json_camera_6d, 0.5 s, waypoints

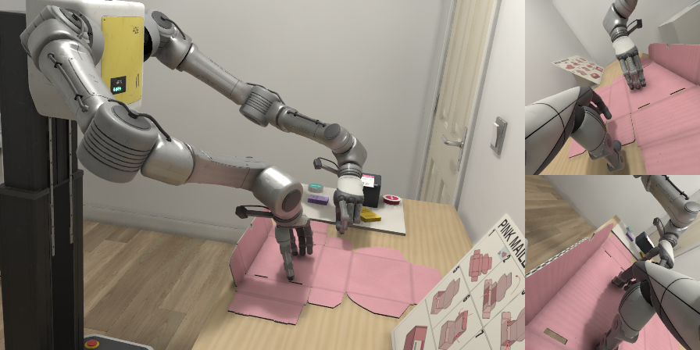R 69 196 1230, 12 95 27, 26 -30 92, 104, tips 9 -11 132, 25 111 135, 6 113 135, -11 113 131. L 198 143 1390, -14 99 5, -2 -5 100, 27, tips 15 -20 123, 17 -81 124, 7 -47 80, -11 -44 71. Base. Camera 559, 9 -95 -30
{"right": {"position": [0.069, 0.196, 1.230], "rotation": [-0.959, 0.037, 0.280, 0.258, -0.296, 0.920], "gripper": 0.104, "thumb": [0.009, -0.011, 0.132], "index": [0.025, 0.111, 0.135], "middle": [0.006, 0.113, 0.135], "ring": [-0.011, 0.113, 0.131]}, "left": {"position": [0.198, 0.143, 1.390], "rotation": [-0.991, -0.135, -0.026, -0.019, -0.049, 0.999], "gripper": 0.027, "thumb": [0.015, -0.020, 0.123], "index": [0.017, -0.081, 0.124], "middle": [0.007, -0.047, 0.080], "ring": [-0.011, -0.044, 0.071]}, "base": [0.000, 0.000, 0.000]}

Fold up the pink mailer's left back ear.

{"right": {"position": [0.066, 0.209, 1.232], "rotation": [-0.961, 0.025, 0.274, 0.258, -0.273, 0.927], "gripper": 0.093, "thumb": [0.010, -0.006, 0.133], "index": [0.026, 0.112, 0.134], "middle": [0.007, 0.113, 0.136], "ring": [-0.011, 0.114, 0.131]}, "left": {"position": [0.201, 0.158, 1.394], "rotation": [-0.990, -0.136, -0.026, -0.020, -0.050, 0.999], "gripper": 0.027, "thumb": [0.014, -0.021, 0.123], "index": [0.016, -0.081, 0.124], "middle": [0.006, -0.047, 0.080], "ring": [-0.011, -0.044, 0.071]}, "base": [0.000, 0.000, 0.000]}
